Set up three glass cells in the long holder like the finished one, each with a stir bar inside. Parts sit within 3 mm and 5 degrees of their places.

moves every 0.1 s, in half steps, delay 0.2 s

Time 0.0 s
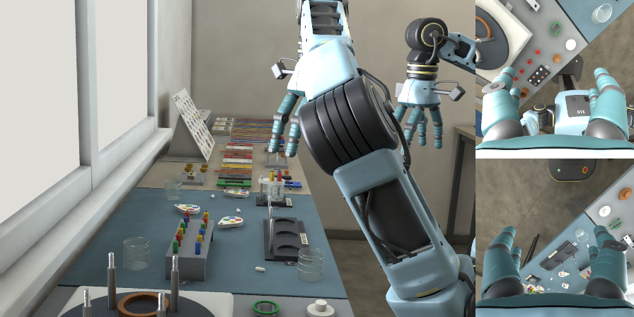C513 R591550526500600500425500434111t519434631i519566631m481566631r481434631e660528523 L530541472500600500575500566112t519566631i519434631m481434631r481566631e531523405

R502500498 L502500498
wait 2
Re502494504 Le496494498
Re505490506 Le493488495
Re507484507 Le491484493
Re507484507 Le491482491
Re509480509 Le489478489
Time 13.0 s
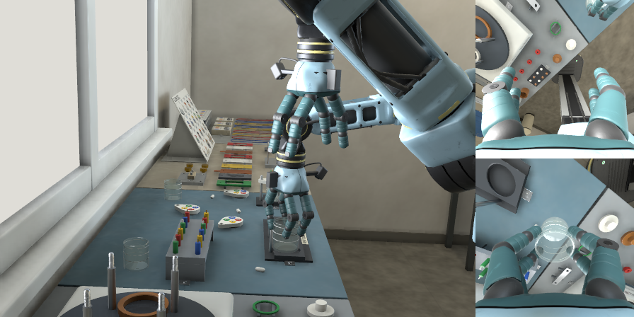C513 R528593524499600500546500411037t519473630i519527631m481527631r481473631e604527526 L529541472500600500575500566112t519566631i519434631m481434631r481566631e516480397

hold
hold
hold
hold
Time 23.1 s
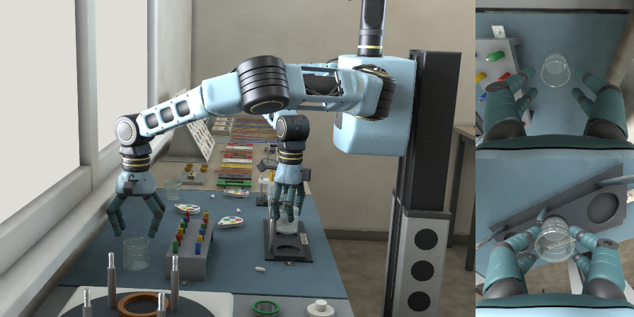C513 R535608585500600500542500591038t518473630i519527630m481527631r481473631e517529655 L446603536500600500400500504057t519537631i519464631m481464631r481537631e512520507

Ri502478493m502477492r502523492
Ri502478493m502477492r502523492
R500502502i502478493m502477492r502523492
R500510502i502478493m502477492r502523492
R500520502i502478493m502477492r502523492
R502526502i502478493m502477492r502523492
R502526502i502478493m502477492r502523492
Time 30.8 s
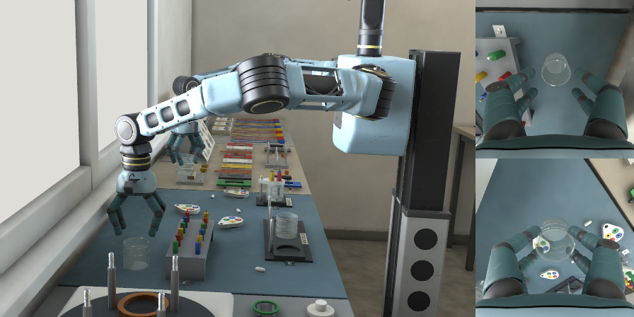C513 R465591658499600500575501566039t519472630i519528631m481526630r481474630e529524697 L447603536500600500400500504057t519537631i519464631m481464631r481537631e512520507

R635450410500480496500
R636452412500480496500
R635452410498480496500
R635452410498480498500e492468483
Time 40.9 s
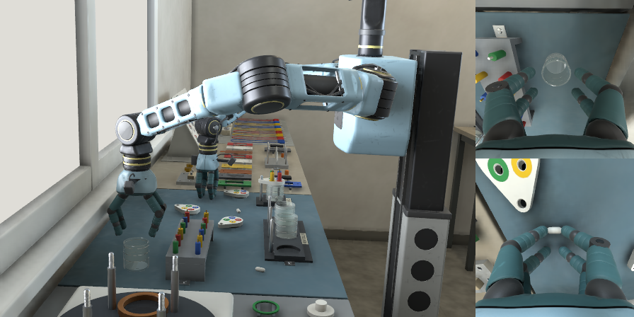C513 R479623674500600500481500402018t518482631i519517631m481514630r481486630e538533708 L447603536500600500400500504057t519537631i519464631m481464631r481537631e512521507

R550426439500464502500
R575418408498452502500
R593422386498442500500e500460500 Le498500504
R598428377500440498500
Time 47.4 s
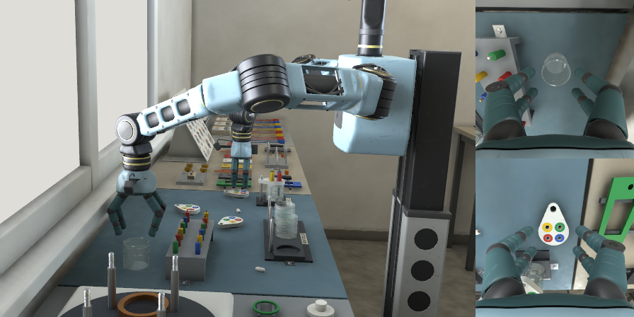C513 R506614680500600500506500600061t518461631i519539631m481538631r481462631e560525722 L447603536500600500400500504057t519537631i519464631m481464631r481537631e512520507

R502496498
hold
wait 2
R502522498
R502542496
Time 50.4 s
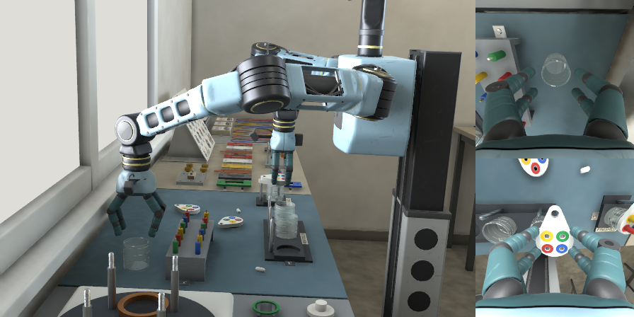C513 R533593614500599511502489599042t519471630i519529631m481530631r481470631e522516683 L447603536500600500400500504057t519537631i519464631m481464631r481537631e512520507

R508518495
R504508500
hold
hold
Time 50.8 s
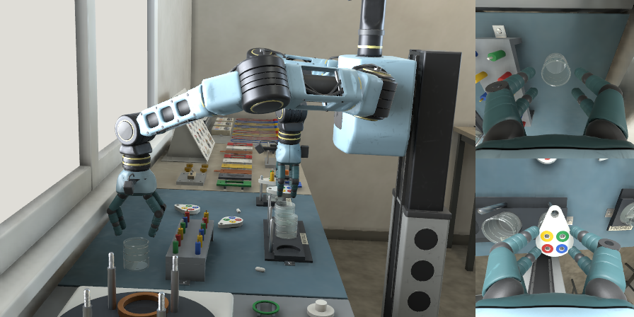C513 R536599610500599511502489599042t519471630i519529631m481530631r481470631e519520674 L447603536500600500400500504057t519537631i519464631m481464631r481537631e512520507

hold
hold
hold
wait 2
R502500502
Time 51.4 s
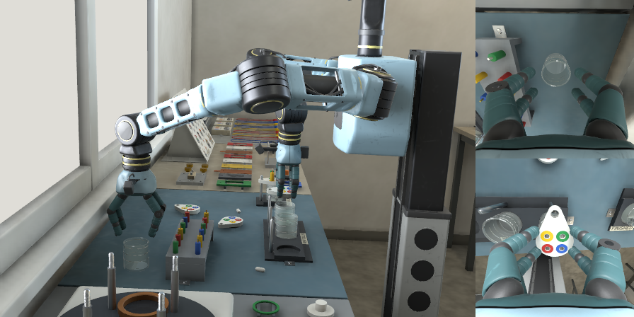C513 R536599610500599510502490599042t519471630i519529631m481530631r481470631e519520674 L447603536500600500400500504057t519537631i519464631m481464631r481537631e512520507

hold
R502500504
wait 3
R500500500
R500504500500498498500
R500510500
R502518502
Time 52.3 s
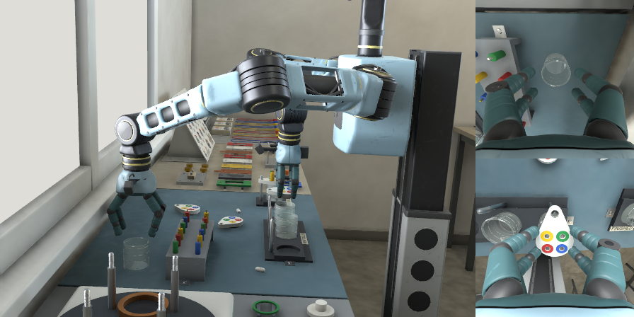C513 R536600610500599510502490599042t519471630i519529631m481530631r481470631e519520674 L447603536500600500400500504057t519537631i519464631m481464631r481537631e512520507

R502522502
R502524502
R502520502
R502514502500502500500
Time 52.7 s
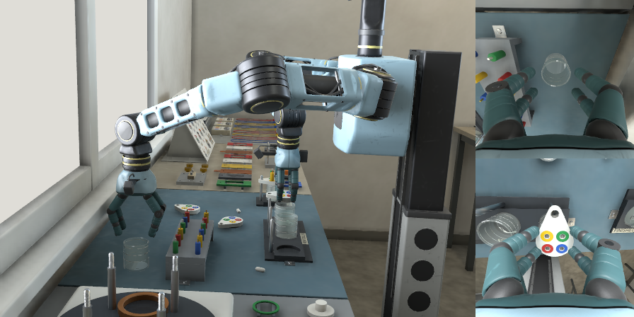C513 R535603610501599510501490599042t519471630i519529631m481530631r481470631e519522674 L447603536500600500400500504057t519537631i519464631m481464631r481537631e512520507

R502506500500508500500
R502502498498514500500
R502502498494512501500
R500504502488506501500
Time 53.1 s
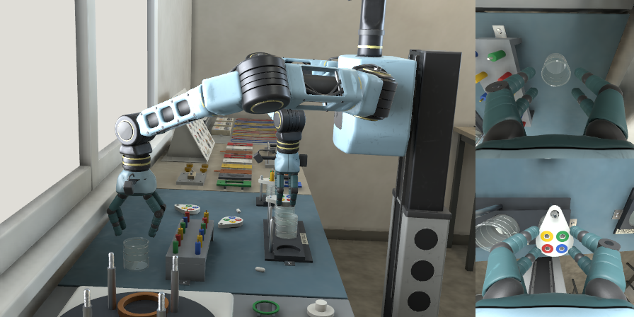C513 R535605610502599511502489599042t519471630i519529631m481530631r481470631e518524673 L447603536500600500400500504057t519537631i519464631m481464631r481537631e512520507

R503506506484498502500
R503506506484494502500t500510499m501482495
R503506506488492501500
R502506504494492501500
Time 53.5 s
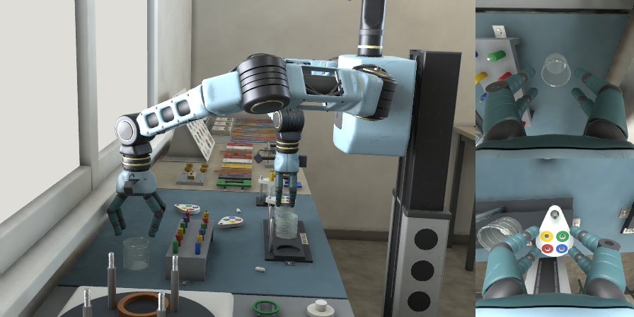C513 R535606609501600504506496600042t519471630i519529631m481530631r481470631e519524676 L447603536500600500400500504057t519537631i519464631m481464631r481537631e512520507

R504504504
hold
hold
hold
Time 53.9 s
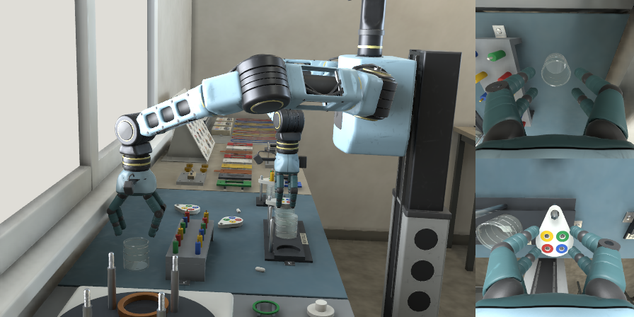C513 R536607610501600500502500600042t519471631i519529631m481530631r481470631e520525679 L447603536500600500400500504057t519537631i519464631m481464631r481537631e512520507

Rt500507498i501487497m501486497r501515497
Rt500503499i500496499m500495499r500505499
Rt500499500i500501500m500501500r500499500
Rt500497500i500503500m500503500r500497500
Rt500495500i500505500m500505500r500495500
Ri500504500
Rm500503500
Ri500502500r500499500
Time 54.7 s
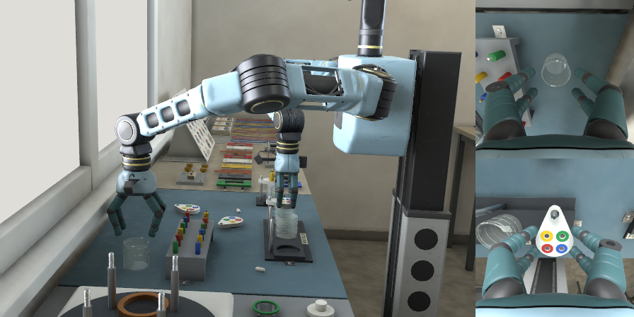C513 R536607610501600500502500600048t519468631i519532631m481532631r481467631e520525680 L447603536500600500400500504057t519537631i519464631m481464631r481537631e512520507

R502494502
R500468502500498500500
R495440509500496502500t500506500i500494500m500494500r500506500
R468430540500490502500t500501500i500498500m500498500r500502500
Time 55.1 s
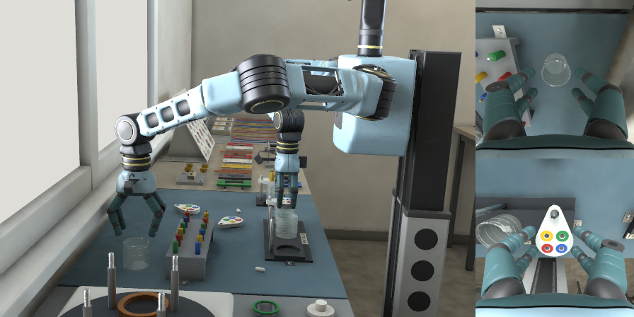C513 R536607610501600500502500600054t519465630i519535631m481535631r481464631e520525680 L447603536500600500400500504057t519537631i519464631m481464631r481537631e512520507

R437442575500486502500t500506500i500491499m500491499r500509499
R412478604500482500500t500505500i500495500m500495500r500505500
R403516615500480500500e560498598
R405556612500480500500t500504501i500496501m500496501r500504501e552520577
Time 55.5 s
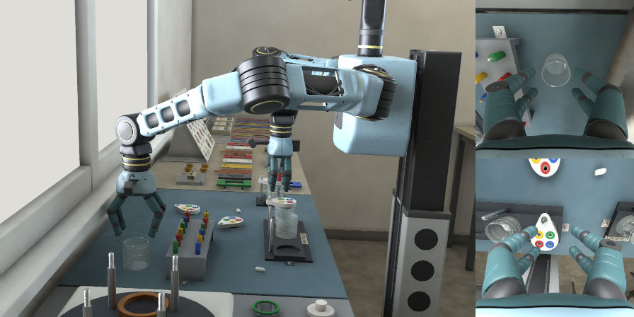C513 R529596617500600500496500600045t519469631i519530630m481530630r481469630e524519688 L447603536500600500400500504057t519537631i519464631m481464631r481537631e512520507

R414580601500480502500t500504501i500496501m500496501r500504501e537530550
R437592575502482502500r500504500
R463586548502486502500t500505498i500492498m500492498r500508498
R484560522t500502500i500499500m500499500r500501500
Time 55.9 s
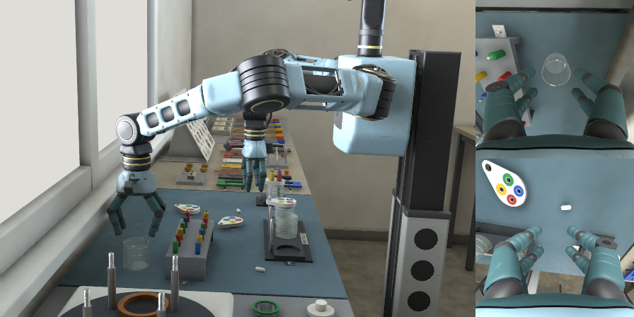C513 R512605635501600499484501599034t519475631i519525631m481525631r481474631e533521703 L447603536500600500400500504057t519537631i519464631m481464631r481537631e512520507

R495530509t499500500
R500510502500498504500r500498501
Rt500499500
hold
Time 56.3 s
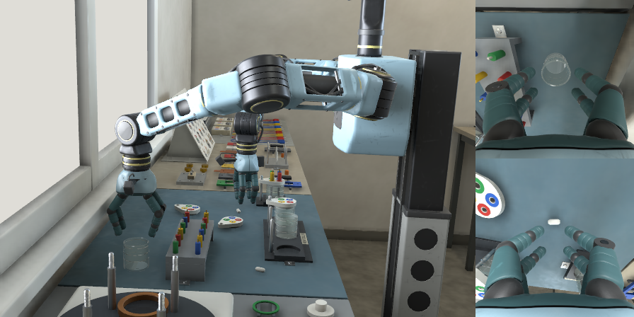C513 R509615640501600500480500598029t519477631i519523631m481523631r481477631e534526704 L447603536500600500400500504057t519537631i519464631m481464631r481537631e512520507

R502498500500500500500
hold
hold
hold
R502522500
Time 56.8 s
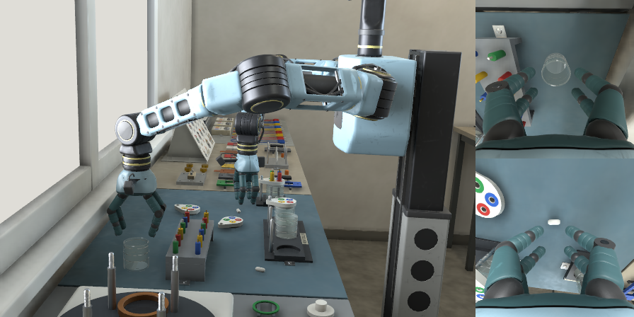C513 R509615640500600500479500598031t519476631i519523631m481523631r481476631e534526704 L447603536500600500400500504057t519537631i519464631m481464631r481537631e512520507

R502544498
R502552498
R500544500t500505500i500495500m500495500r500505500
R502526500
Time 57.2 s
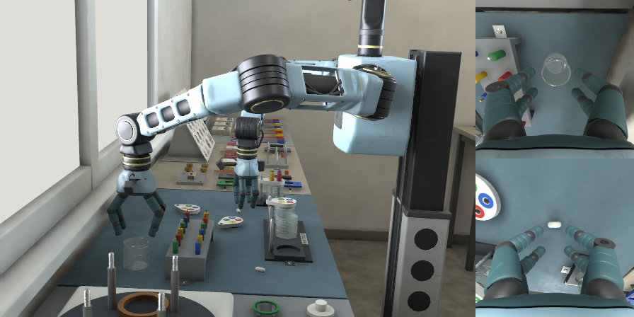C513 R509620639500600500479500598031t519476631i519523631m481523631r481476631e533528703 L447603536500600500400500504057t519537631i519464631m481464631r481537631e512520507

Rt500505500i500495500m500495500r500505500
Rt500505500i500495500m500495500r500505500
Rt500505500i500495500m500495500r500505500
Ri500495500m500495500r500505500
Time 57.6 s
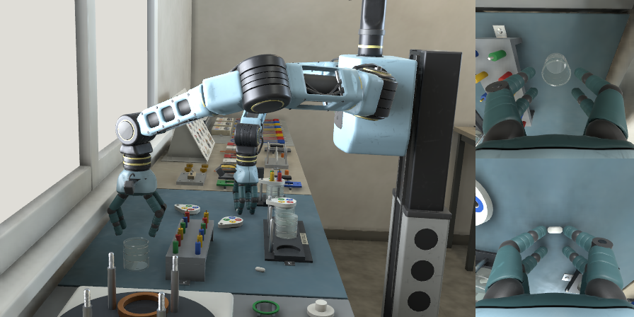C513 R509623639500600500479500598022t519481631i519520631m481520631r481480631e532530701 L447603536500600500400500504057t519537631i519464631m481464631r481537631e512520507

Rt500501499i500497499m500498499r500502499
Rt500502499i500495498m500498499r500502499
R502502502t500504499i500494498m500498499r500502499
R504476500
R507442493m500497499r500502499
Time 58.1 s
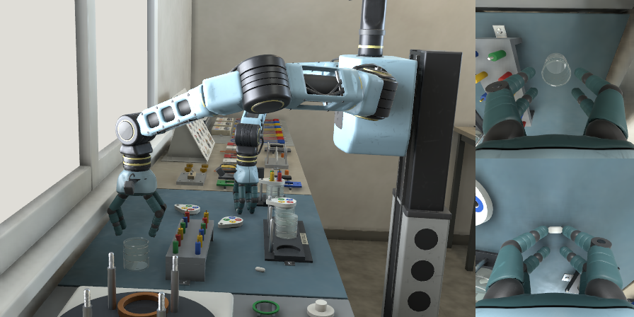C513 R509623639499600500479500598019t519483631i519519631m481516631r481484630e532530702 L447603536500600500400500504057t519537631i519464631m481464631r481537631e512520507

R519404468
R536386442e486448479
R553390412e469448457
R563406393e457456432
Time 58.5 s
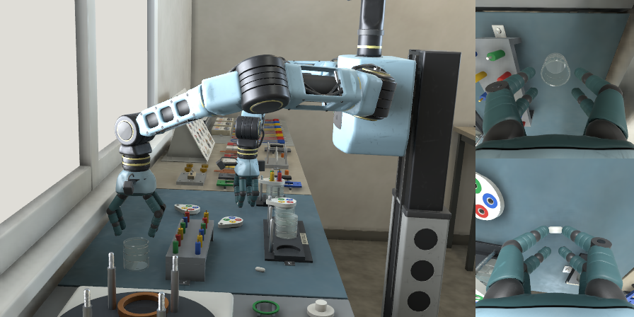C513 R510615638500600500479500598018t519484631i519518631m481513630r481486630e533527703 L446603536500600500400500504057t519537631i519464631m481464631r481537631e512520507

R572426378500498498500e446468409
R575444372
R581458365
R582476363
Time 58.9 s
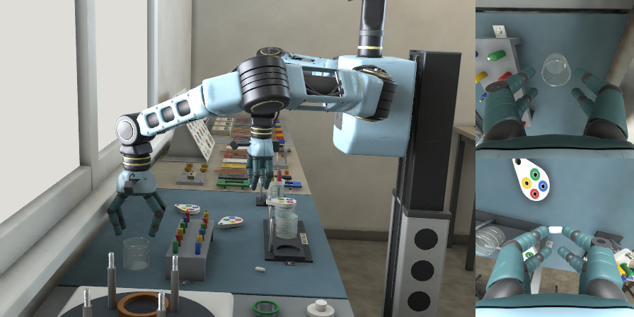C513 R518600624499600500479500598018t519484631i519518631m481513629r481487629e526519693 L447603536500600500400500504057t519537631i519464631m481464631r481537631e512520507

R581506367
R574538380498498500500
R553562414
R533572448
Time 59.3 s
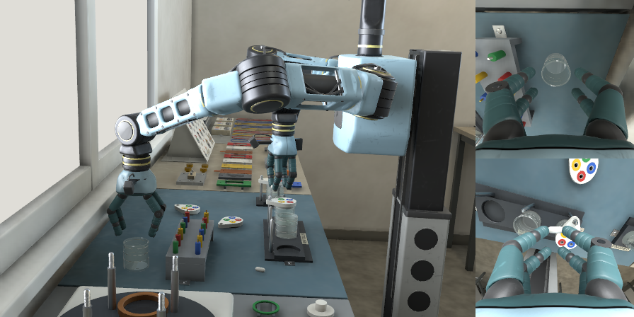C513 R532594598500600501479499598018t519484631i519518631m481513629r481487629e518518669 L447603536500600500400500504057t519537631i519464631m481464631r481537631e512520507

R516552478
R508528495
hold
hold
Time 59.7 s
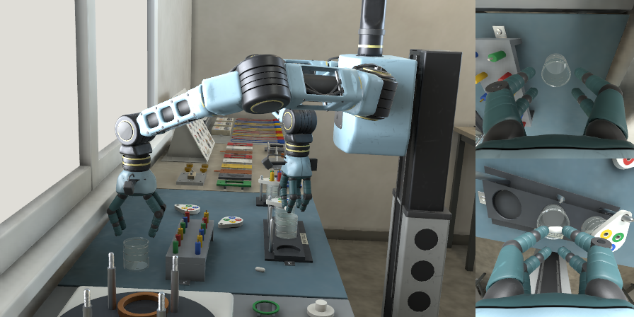C513 R539605586500600501478499597018t519484631i519518631m481513629r481487629e517525654 L447603536500600500400500504057t519537631i519464631m481464631r481537631e512520507

hold
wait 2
Rt500502499i500496499
Rt500501500i500499500
Rt500499500i500501500m500501500r500499500
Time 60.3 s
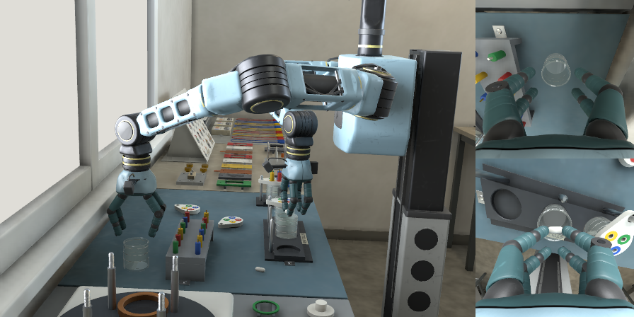C513 R539606586500600500478500597018t519484631i519518631m481513629r481487629e517525654 L447603536500600500400500504057t519537631i519464631m481464631r481537631e512520507

Rt500497500i500503500m500504500r500496500
Rt500495500i500505500m500505500
Rr500496500
Rt500497500i500501500m500505501r500496501
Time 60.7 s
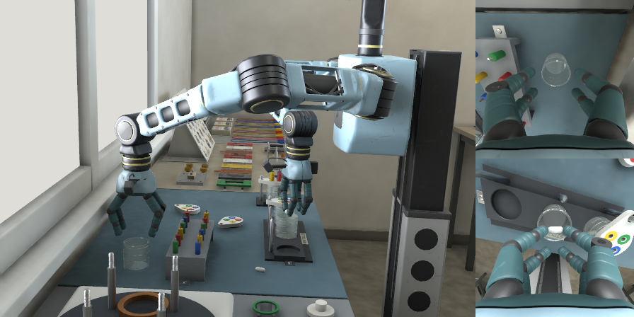C513 R539606586500600500478500598020t519483631i519520631m481513629r481486629e517525654 L447603536500600500400500504057t519537631i519464631m481464631r481537631e512520507

Rm500504501r500496501
R502496502t500499500m500504501r500496501
R502472502m500503501r500497501
R495446507500504500500t500494500i500505500m500508501r500493501
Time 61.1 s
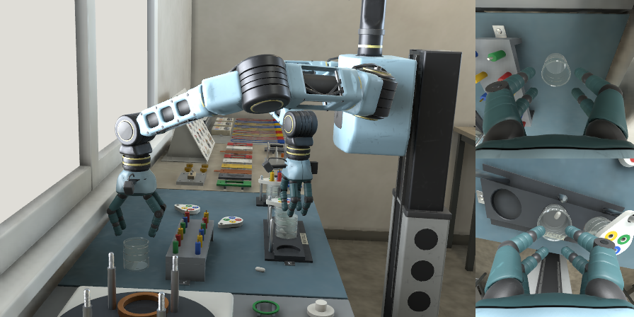C513 R539606586500600500478500598028t519479631i519523631m481519630r481481630e517525654 L447603536500600500400500504057t519537631i519464631m481464631r481537631e512520507

R461440528500514500500t500483500i500517500m500518501r500482501
R425452554500524500500i500516500
R391476578500532500500
R376496589500536500500
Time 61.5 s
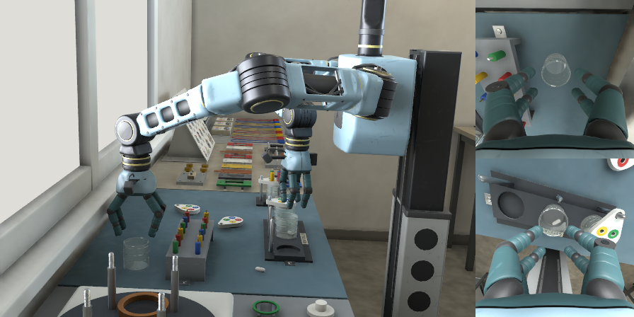C513 R539600586500600500479500598032t519475631i519524631m481524631r481477631e517522657 L447603536500600500400500504057t519537631i519464631m481464631r481537631e512520507

R371510592500536500500
R371518592502536500500
R371524592502536500500
R371528592502538502500e515514545
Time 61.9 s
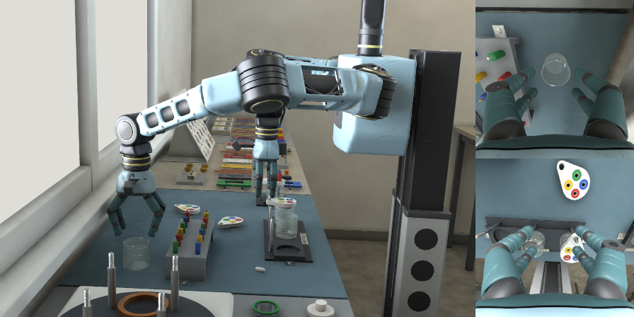C513 R517596601500600499501501600060t519462631i519538631m481538631r481462631e519521675 L446603536500600500400500504057t519537631i519464631m481464631r481537631e512520507

R373530592500538502500e511516533
R373532592500538502500e508516521
R373540590500538502500
R380546585502536502500
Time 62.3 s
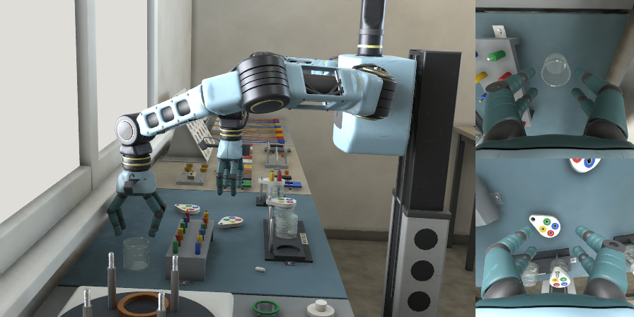C513 R494601616501600500523500597061t519461631i519538631m481538631r481462631e522523684 L447603536500600500400500504057t519537631i519464631m481464631r481537631e512520507

R403552570502530502500
R431552549500524504500
R463538528500514504500
R485520512
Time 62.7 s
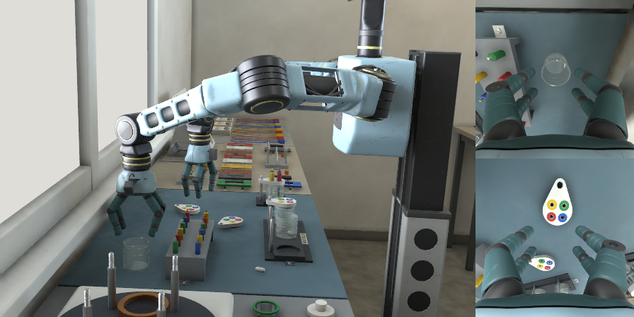C513 R473608631502600500543500590061t519461631i519538631m481538631r481462631e522528684 L446603536500600500400500504057t519537631i519464631m481464631r481537631e512520507

hold
R502502500
hold
hold
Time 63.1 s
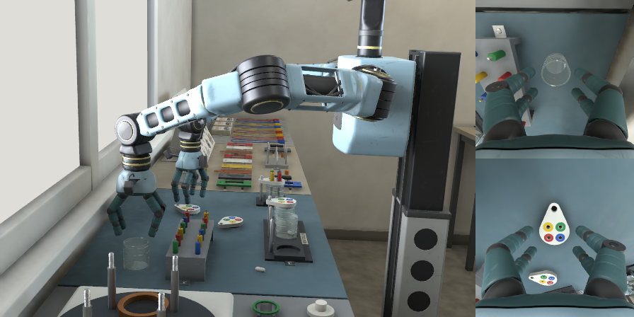C513 R468613634500600500549500587061t519461631i519538631m481538631r481462631e521531683 L447603536500600500400500504057t519537631i519464631m481464631r481537631e512520507

hold
R502520500
R502542500
R502550500
R502542502t500506500i500494500m500494500r500506500
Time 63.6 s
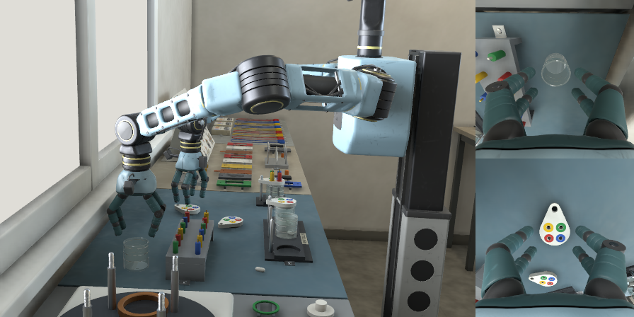C513 R468614634500600500548500588061t519461631i519538631m481538631r481462631e521532683 L447603536500600500400500504057t519537631i519464631m481464631r481537631e512520507

R502524502t500512500i500488500m500488500r500512500
Rt500512500i500488500
Rt500504499i500494499m500494499r500506499
Rt500506498i500489497m500488497r500511497
